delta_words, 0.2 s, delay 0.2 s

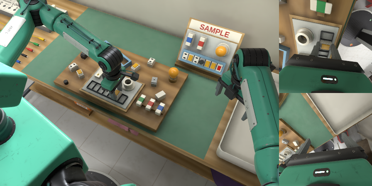R 276 723 467, 0 100 0, 56 1 -83, 110. L -134 868 630, -1 100 1, -49 0 -87, 39. Camera 942, -3 81 58, 100 4 0

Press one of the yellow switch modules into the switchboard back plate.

R right 0 L down 8 tipaway 0 close 10
